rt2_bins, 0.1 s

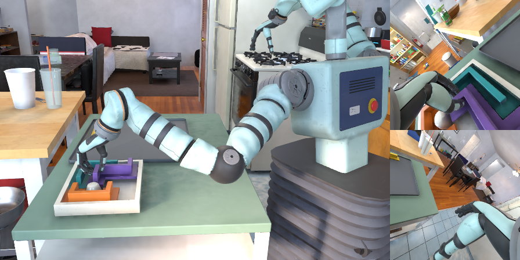R 339 47 1192, 0 0 -100, 100 0 0, 81, tips 13 -10 103, 18 89 104, 3 90 105. L 230 732 929, 5 -16 -99, -46 -88 12, 9, tips 13 -28 104, 17 -49 105, 4 -50 105. Base. Camera -592 995 1345, 77 -54 -34, -57 -82 2

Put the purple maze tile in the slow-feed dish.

0 128 128 128 128 128 128 0 128 128 128 128 128 128 128 128 128 128 128 127 128 128 128 255 128 128 128 128 128 128 128 128 128 128 128 128
